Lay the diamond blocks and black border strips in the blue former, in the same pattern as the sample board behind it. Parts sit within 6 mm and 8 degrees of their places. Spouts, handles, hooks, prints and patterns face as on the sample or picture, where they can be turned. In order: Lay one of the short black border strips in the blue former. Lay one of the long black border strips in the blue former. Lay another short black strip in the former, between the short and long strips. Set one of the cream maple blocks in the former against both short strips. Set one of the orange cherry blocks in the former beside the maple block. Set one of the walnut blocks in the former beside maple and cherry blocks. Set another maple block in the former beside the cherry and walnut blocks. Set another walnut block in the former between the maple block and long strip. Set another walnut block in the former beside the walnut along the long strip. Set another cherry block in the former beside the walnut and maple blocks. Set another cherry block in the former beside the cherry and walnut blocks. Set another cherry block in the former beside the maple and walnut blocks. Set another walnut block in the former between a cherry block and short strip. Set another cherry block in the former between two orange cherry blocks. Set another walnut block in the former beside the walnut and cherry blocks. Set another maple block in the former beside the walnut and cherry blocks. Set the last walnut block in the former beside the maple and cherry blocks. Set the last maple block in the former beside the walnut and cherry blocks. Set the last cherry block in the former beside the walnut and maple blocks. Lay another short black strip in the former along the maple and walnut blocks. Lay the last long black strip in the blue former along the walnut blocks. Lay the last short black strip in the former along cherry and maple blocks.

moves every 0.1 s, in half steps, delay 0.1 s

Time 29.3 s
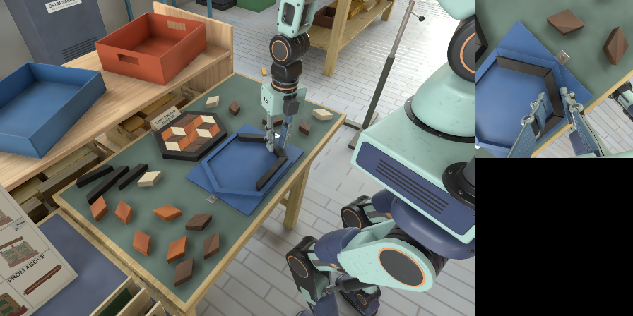C545 R532644413499600500593501538028e547487401

R499472536500508500500
R498482557500512500500
R500492584500518500500
R498498602500522500500
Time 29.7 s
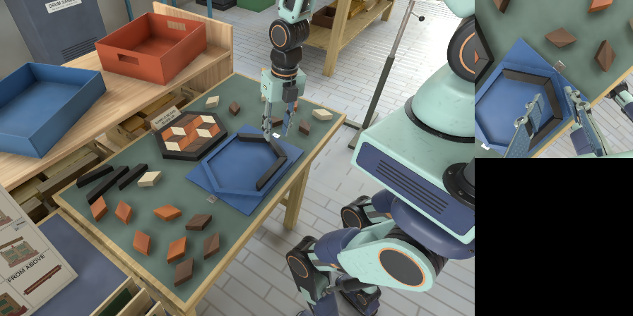C545 R532639422500600500595500531050e551485404

R498500617500524500500
R500502620500526500500
R498502619500526500500
R498502619502526501500
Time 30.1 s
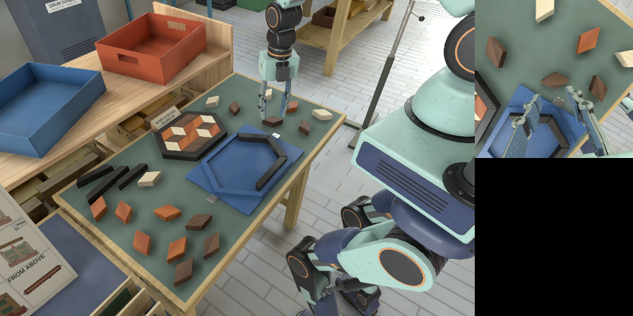C545 R532638447500600499599500513050e553492414

R499502621502526501500
R499500615502524501500
R500500603502522501500
R498502585502518501500
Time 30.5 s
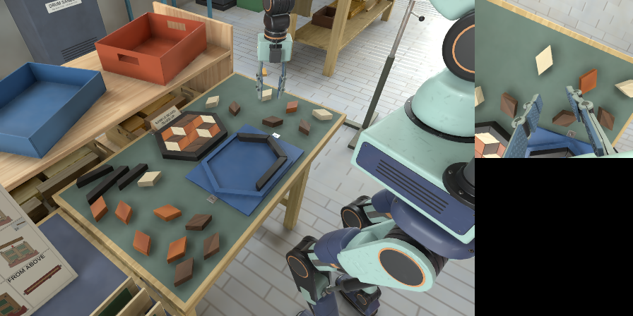C545 R532638472500600499600500495050e554501423

R499502559502512501500
R500500534502508501500
R501498515
hold
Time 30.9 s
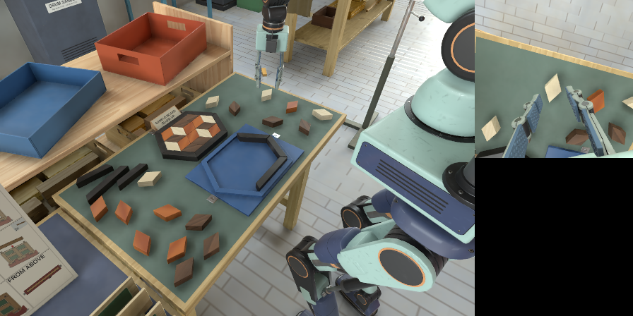C545 R532639483500600500599500486050e554505427

R500500500
hold
R498502499
R498510499
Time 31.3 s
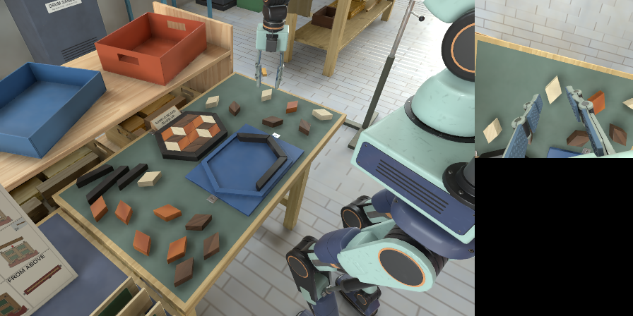C545 R532639484499600500599501486050e554505427

R498520499
R500528500
R500530500
R499524502500498500500
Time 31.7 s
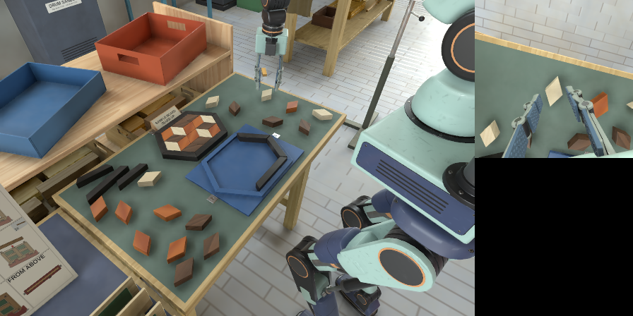C545 R532643483500600500599500486050e553509429

R500516500
hold
R500502500
R500500500500500500480
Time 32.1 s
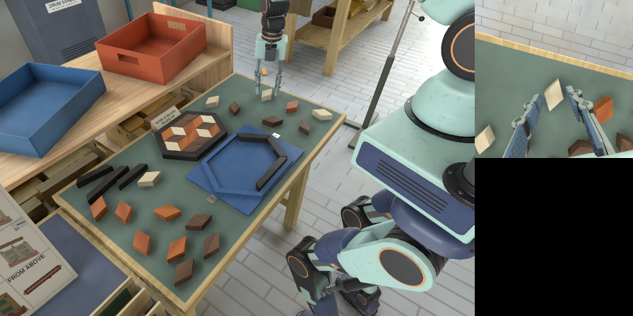C545 R531646484500600500599500487050e553510429

hold
hold
hold
hold
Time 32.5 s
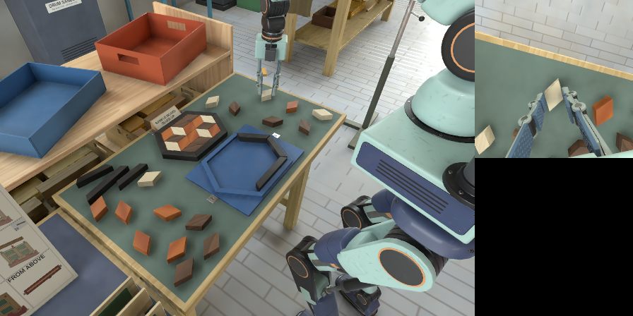C545 R531646484500600500599500487033e553510429

hold
R500490500500500500495
R499480497
R499464491500494500500
R497454480500486500500
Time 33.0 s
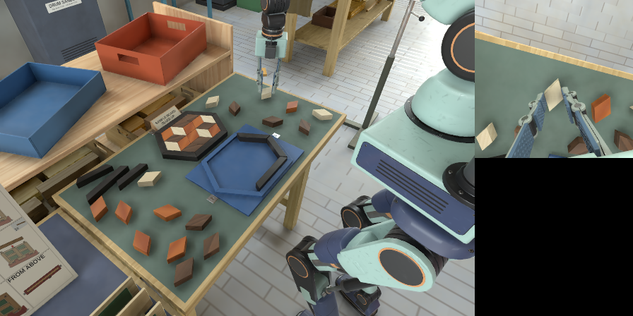C545 R531642483500600500599500488033e553507428

R492456454500470500500
R489472427498452499500
R487486399501432498500
R484494378500418500500
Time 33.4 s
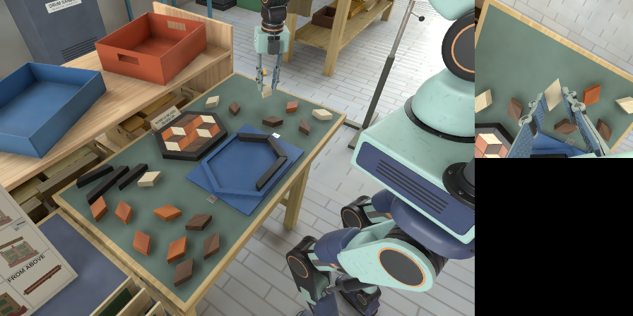C545 R529635468500600500597500523033e555496420

R482498367500412500500
R482500363498408499500
R483502365498410499500
R484504372498414499500
